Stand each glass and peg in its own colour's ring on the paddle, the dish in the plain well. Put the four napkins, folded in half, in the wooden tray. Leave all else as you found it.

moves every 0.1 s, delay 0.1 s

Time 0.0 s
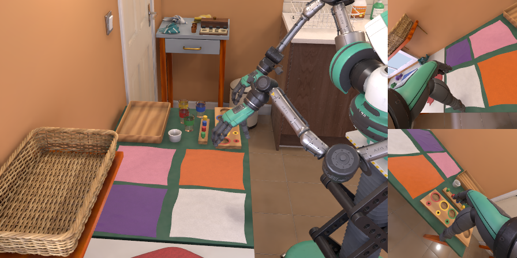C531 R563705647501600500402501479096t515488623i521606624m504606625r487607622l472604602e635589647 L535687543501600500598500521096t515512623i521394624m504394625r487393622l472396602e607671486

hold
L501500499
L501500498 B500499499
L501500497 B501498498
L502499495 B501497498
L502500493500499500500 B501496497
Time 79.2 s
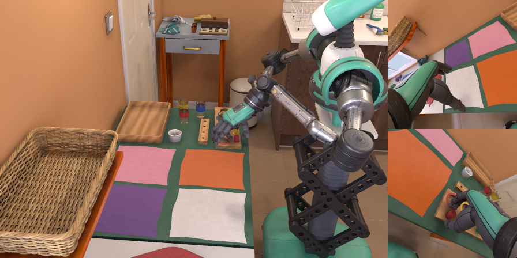C531 R551740628503600504400502509039t515520625i524574625m506574625r490540566l478540559e598684707 L535687545500600499598500520096t515512623i521394624m504394625r487393622l472396602e613661487

R500483500t500485500i500515500m500515500
R501479500
R500475500i500504500
R499470501m500501500
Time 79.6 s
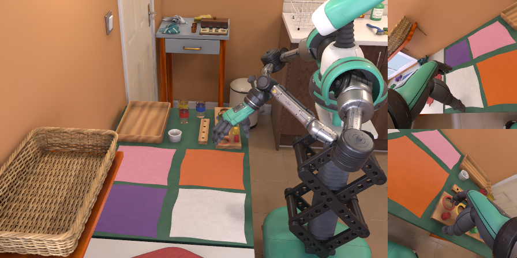C531 R551733629502600504400502509071t515504625i524590625m506590625r490540566l478540559e597682708 L535687545500600500598500520096t515512623i521394624m504394625r487393622l472396602e613661487

R496469504
R488474511e497485508
R479481518e501484512
R473490523499501500500e505487514
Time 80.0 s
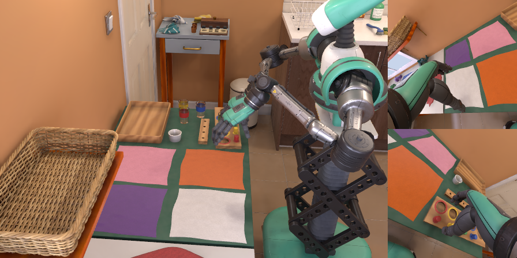C531 R548721632502600504400502509072t515503625i524590626m506590625r490540566l478540559e595678710 L535687545500600500598500520096t515512623i521394624m504394625r487393622l472396602e613661487

R471496525
R471499526499500501500
R471498526
R471499526
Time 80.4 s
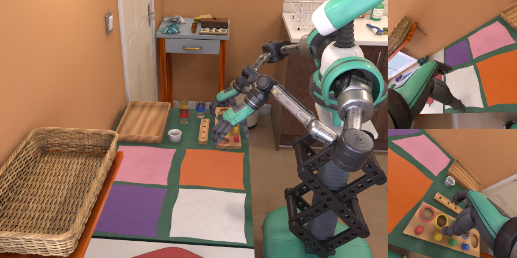C531 R535720642502600503400502509072t515503625i524590626m506590625r490540566l478540559e598673715 L535687545501600500598500520096t515512623i521394624m504394625r487393622l472396602e613661487

R471499526499500501500
R471499526
R471499526
R471499526499501501500e500493503
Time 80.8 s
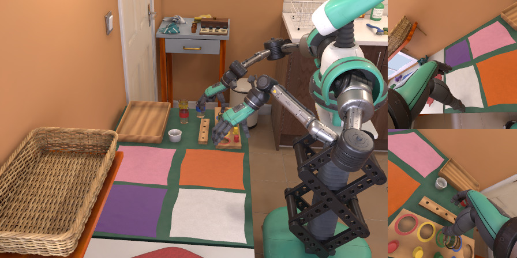C531 R523719653502600502400502509072t515503625i524590626m506590625r490540566l478540559e600671718 L535687545500600500598500520096t515512623i521394624m504394625r487393622l472396602e613660487

R471499526
R471498526
R472499525499500501500
R471498525
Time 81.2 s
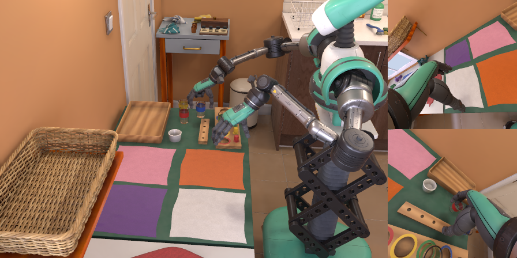C531 R511719663501600501401501510072t515503625i524590626m506590625r490540566l478540559e599669718 L535687545500600499598500520096t515512623i521394624m504394625r487393622l472396602e613660487

R471499525
R472499524500500501500
R475500523
R479505519
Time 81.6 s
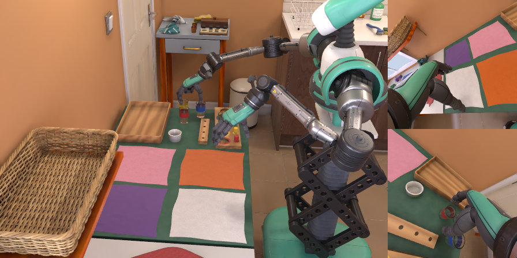C531 R500719672501600500400501510072t515503625i524590626m506590625r490540566l478540559e597668716 L535687545500600499598500520096t515512623i521394624m504394625r487393622l472396602e613660487

R483510515
R490514509
R496516503e499502498
R500515500
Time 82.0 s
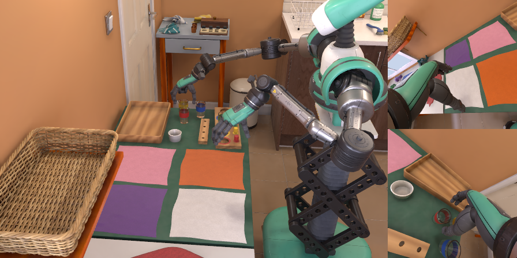C531 R493724679501600500400501510072t515503625i524590626m506590625r490540566l478540559e594669713 L535687545500600499598500520096t515512623i521394624m504394625r487393622l472396602e613660487

R500510500
R500505500
hold
R501500500
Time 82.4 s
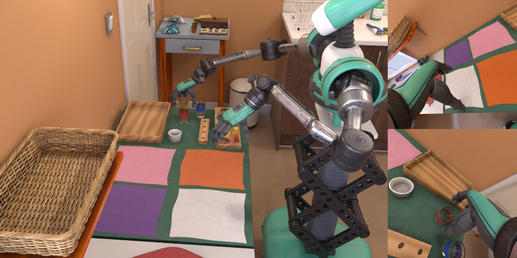C531 R492727679500600500400500510072t515503625i524590626m506590625r490540566l478540559e594670713 L535687545500600499598500520096t515512623i521394624m504394625r487393622l472396602e613661487

hold
hold
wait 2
R500503500
R500506500t501504500i500498500m500497500
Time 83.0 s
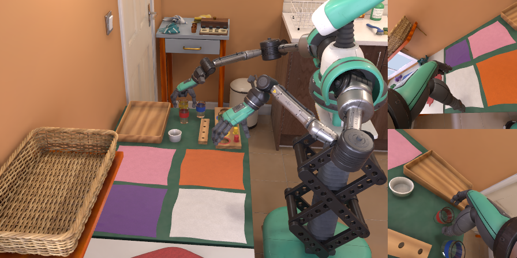C531 R493728679500600500400500510072t515503625i524590626m506590625r490540566l478540559e594670713 L535687545500600499598500520096t515512623i521394624m504394625r487393622l472396602e613661487

R500509500t500501500m500498500
R500511500t500502500i500499500
R500513500t500507500i500496500m500496500r500500499l501500499
R500512500t500501500i500499500m500499500r500500501l501500500
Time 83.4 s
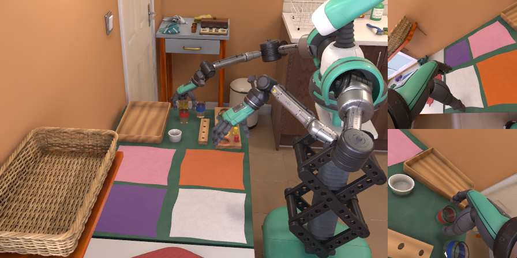C531 R493732679500600500400500510068t515505625i524588626m506588625r490540566l478540559e594671712 L535687545500600499598500520096t515512623i521394624m504394625r487393622l472396602e613661487

R500510500t500506500i500496500m500496500r500500499l500500499
R500508500t500497500i500501500m500501500r500500501l500499501
hold
R500501500l500500501
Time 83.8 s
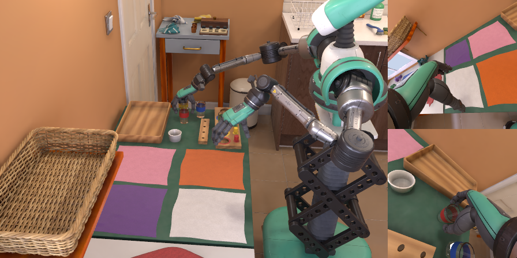C531 R493736679500600500400500510062t515509625i524586626m506586625r490540566l479539559e594673711 L535687545500600499598500520096t515512623i521394624m504394625r487393622l472396602e613661487

hold
R500499500500499500500
hold
hold
Rt500502500i500498500m500497500
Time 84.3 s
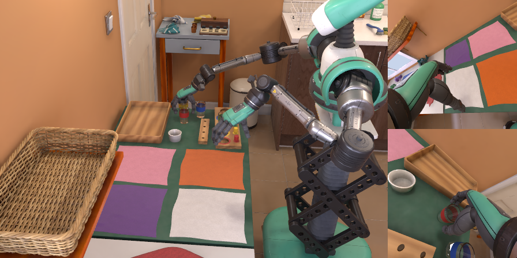C531 R492736679500600500400500509066t515506625i524587626m506587625r490540566l478539560e594673711 L535687545500600499598500520096t515512623i521394624m504394625r487393622l472396602e613661487

Rt500504500i500496500m500495500
Ri500496500
Rt500504500i500495500m500495500
Rt500504500i500495500m500495500
Ri500495500m500495500
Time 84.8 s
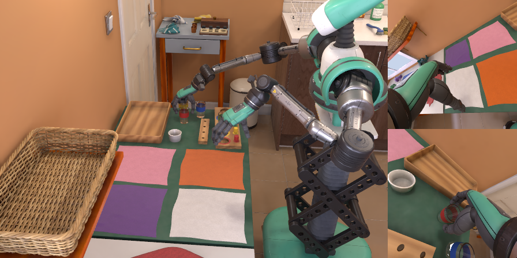C531 R492736679500600500400500509057t515510625i524583626m506582625r490540566l478539560e594673711 L535687545500600499598500520096t515512623i521394624m504394625r487393622l472396602e613661487

Rt500504500i500495500m500495500
Rt500504500i500495500m500495500
Rt500504500i500495500m500495500
Rt500504500i500495500m500501500
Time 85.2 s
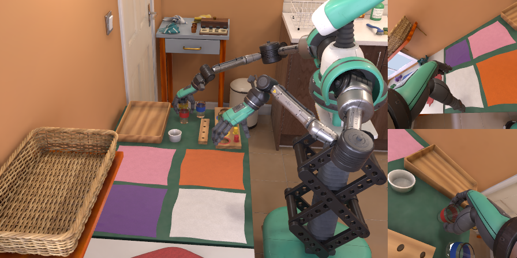C531 R492736679500600500400500509047t515514625i523576626m506576625r490540566l478539560e594673711 L535687545500600499598500520096t515512623i521394624m504394625r487393622l472396602e613661487

Rt500500499i500494500
Rt500503499i500498499m500498499
Rt501510499i499495499m500493499r500500498l501500498
Rt501518497i499494498m500491498r500500497
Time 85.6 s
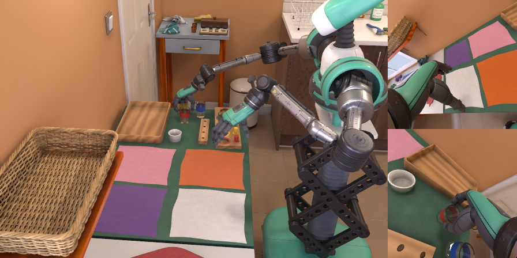C531 R492736679500600500400500509045t515515624i524572626m506576625r490540566l478539560e594673711 L535687545500600499598500520096t515512623i521394624m504394625r487393622l472396602e613661487

Rt501518497i499492498m500492498l501500497
Rt501518497i499491498m500491498r500500497
Rr500500497l501500497
Rr500500497
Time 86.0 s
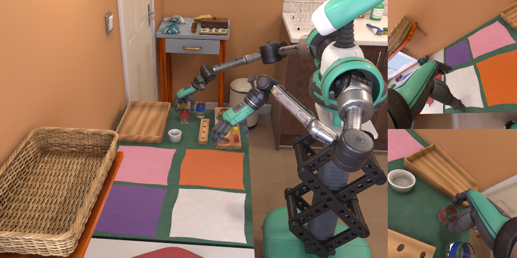C531 R492736679500600500400500509041t515517624i524573625m506574625r490540563l479539557e594673711 L535687545500600499598500520096t515512623i521394624m504394625r487393622l472396602e613661487

Rr500500497l500500498
Rr500500497l500500498
R500496500
R500493500r500501497l500501498
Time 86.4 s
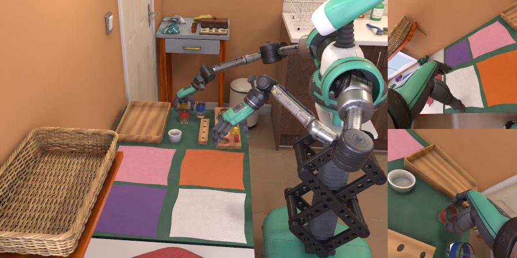C531 R492736679500600500400500509041t515517624i524573625m506573625r490540560l479539554e594673711 L535687545500600499598500520096t515512623i521394624m504394625r487393622l472396602e613661487

R500488500
R501485500
R501481500r500501499l500501499
R502479499
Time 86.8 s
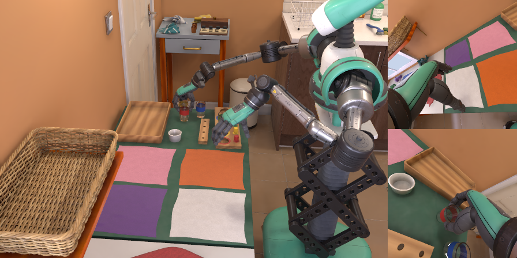C531 R492732679500600500400500509041t515517624i524573625m506573625r490541557l479540552e594672712 L535687545501600499598500520096t515512623i521394624m504394625r487393622l472396602e613661487

R505478495
R509478490r499501499l500501499
R515484484
R519492479e505497506
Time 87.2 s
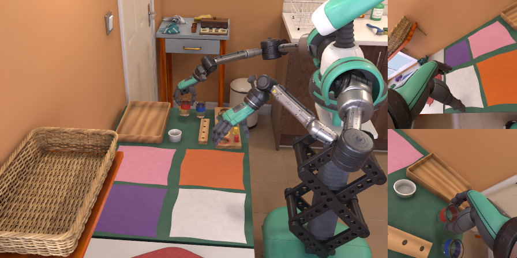C531 R494723677500600500400500509041t515517624i524573625m506573625r490542556l478541551e595669714 L535687545501600499598500520096t515512623i521394624m504394625r487393622l472396602e613661487

R521498476e505499505
R521499476e505501504
R522501476e504503502
R522500476e503503501
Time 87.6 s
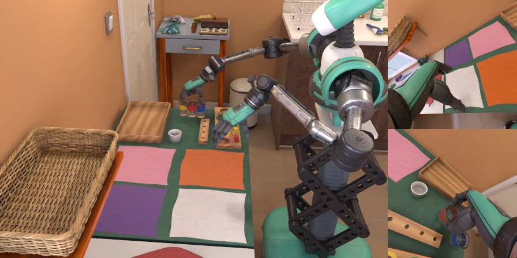C531 R503721668500600500400500509041t515517624i524573625m506573625r490542556l478542551e597669716 L535687545501600500598500520096t515512623i521394624m504394625r487393622l472396602e613661487

R522500476e502503500
R522500475e500503499
R521500476
R521500476
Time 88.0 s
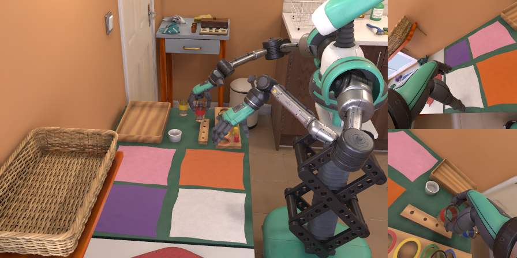C531 R512721657500600500400500509041t515517624i524573625m506573625r490542556l478542551e598670716 L535687545501600499598500520096t515512623i521394624m504394625r487393622l472396602e613660487

R522500476
R522500475
R521500476
R521500476
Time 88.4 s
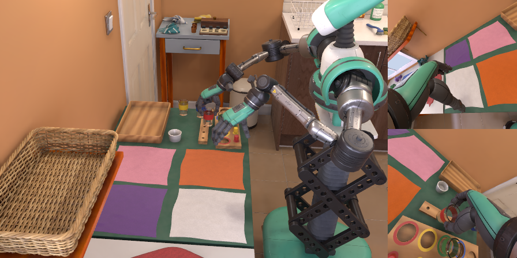C531 R521721647500600500400500509041t515517624i524573625m506573625r490542556l478542551e597672715 L535687545501600499598500520096t515512623i521394624m504394625r487393622l472396602e613661487

R522500476
R522500476500501500500
R521501477e494504491
R519503479500500500500e494503491
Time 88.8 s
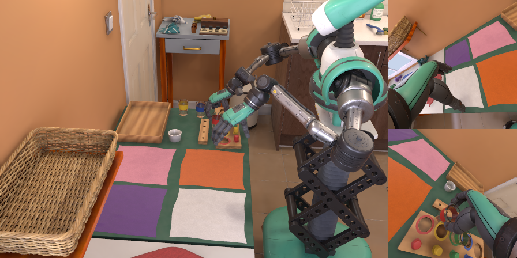C531 R530721637500600500400500510041t515517624i524573625m506573625r490542556l478542551e596675711 L535687545501600499598500520096t515512623i521394624m504394625r487393622l472396602e613661487

R514507483
R510513488
R505515494m500490497r500501500
R502515498
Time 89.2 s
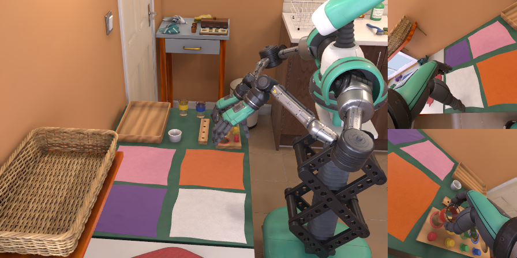C531 R536724630500600500400500510041t515517624i524573625m506573625r490542556l478542551e594677708 L535687545500600499598500520096t515512623i521394624m504394625r487393622l472396602e613661487

R500511500
R500508501
R500504500
R501502500
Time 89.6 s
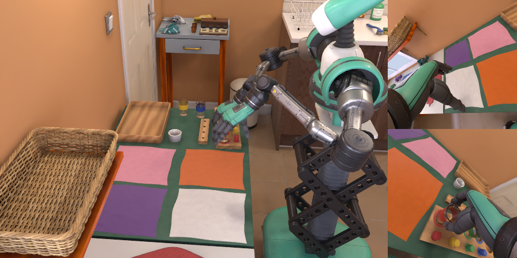C531 R537730630500600500400500510041t515517624i524572625m506573625r490543556l478542551e595680707 L535687545500600499598500520096t515512623i521394624m504394625r487393622l472396602e613661487

hold
hold
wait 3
R500499501
R500500501
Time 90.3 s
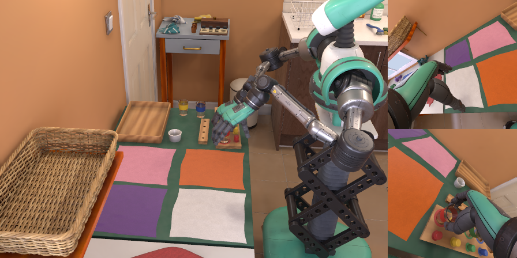C531 R537730630500600500400500510041t515517624i524572625m506573625r490543556l478542551e595680707 L535687545500600499598500520096t515512623i521394624m504394625r487393622l472396602e613661487

R501500501
R501502502
R501502502
R501503501
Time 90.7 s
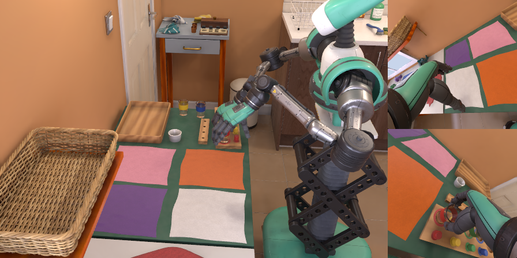C531 R537731630500600500400500510041t515517624i524572625m506573625r490543556l478542551e595680708 L535687545500600500598500520096t515512623i521394624m504394625r487393622l472396602e613661487

R500504500
R500504500
R500504499
R500504500
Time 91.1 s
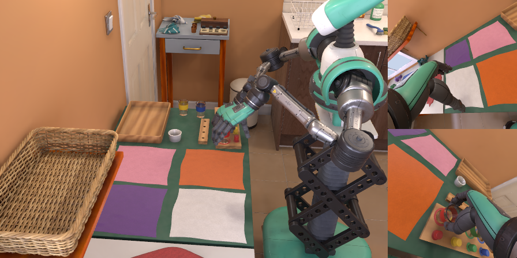C531 R537732630500600500400500510041t515517624i524572625m506573625r490543556l478542551e596680708 L535687545500600499598500520096t515512623i521394624m504394625r487393622l472396602e613661487

R500504500
R500503500
R501503500
hold
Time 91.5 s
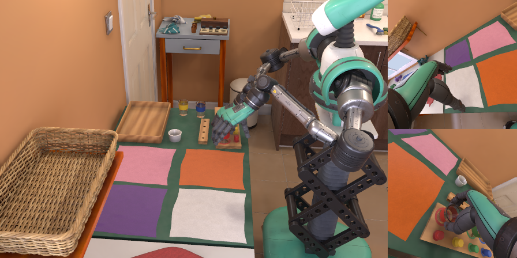C531 R537734630500600500400500510041t515517624i524572625m506573625r490543556l478542551e596681707 L535687545500600499598500520096t515512623i521394624m504394625r487393622l472396602e613661487

R500499500
hold
hold
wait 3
Rt501517497i499492499
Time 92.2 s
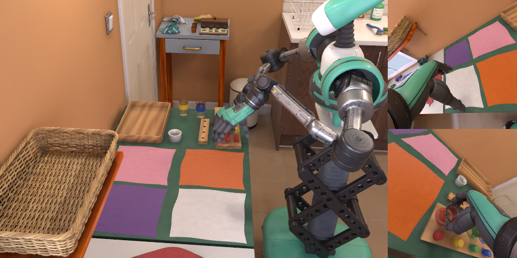C531 R537734630500600500400500510041t515517624i524572625m506573625r490543556l478542551e596681707 L535687545500600500598500520096t515512623i521394624m504394625r487393622l472396602e613661487

R501500501t500508499i500496500m500495499
Rt500499500i500501500m500500501
Rm500501500
R500500500t500499500i500502500m500502500
Rt500498500i500502500m500502499
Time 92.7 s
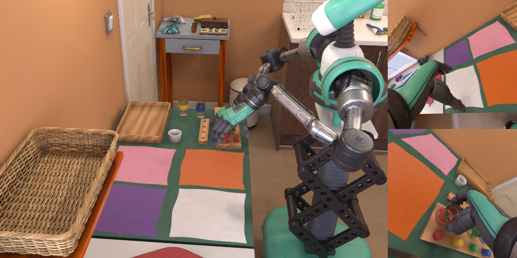C531 R537734630500600500400500510044t515515624i524574625m506574626r490543556l478542551e596681707 L535687545500600500598500520096t515512623i521394624m504394625r487393622l472396602e613661487

Rt500497500i500503500m500503500
Rt500492500i500510500m500509500r500499502l500499501
Ri500510500m500510500r500498506l501498505
Rr500499504l500498504
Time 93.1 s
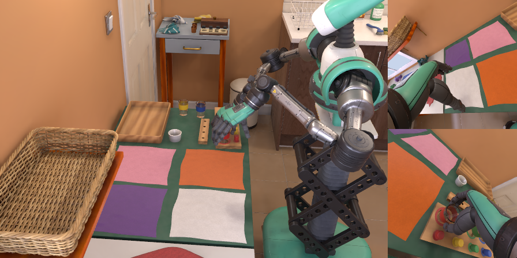C531 R537734630500600500400500510052t515512624i524578625m506579625r490543556l478542551e596681707 L535687545500600499598500520096t515512623i521394624m504394625r487393622l472396602e613661487

Rr500497504l501498506
Ri500501500r500498504
Rl501500504
Rl500500502
